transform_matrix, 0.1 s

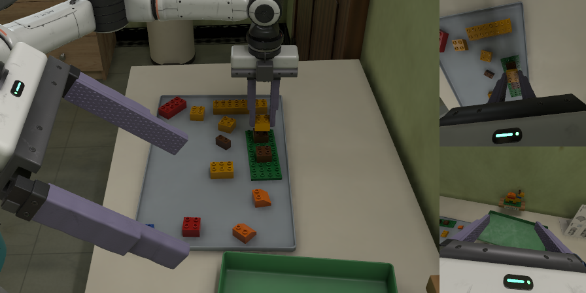R 458 -74 439, 77 14 -62, 17 -98 0, 128. L 512 518 75, 0 0 -100, 100 8 0, 30. Base. Camera 551 -408 774, -11 76 -64, 99 12 -3
right matrix: 0.610 0.175 0.773 0.458 0.108 -0.985 0.137 -0.074 0.785 0.000 -0.620 0.439; gripper: 0.128
left matrix: -0.084 0.996 -0.001 0.512 0.996 0.084 -0.003 0.518 -0.003 -0.002 -1.000 0.075; gripper: 0.030
base: 0.000 0.000 0.000

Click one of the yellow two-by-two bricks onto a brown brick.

right matrix: 0.611 0.175 0.772 0.458 0.108 -0.985 0.138 -0.074 0.784 -0.001 -0.620 0.439
left matrix: -0.154 0.988 0.000 0.509 0.988 0.154 0.005 0.530 0.005 0.001 -1.000 0.062; gripper: 0.021
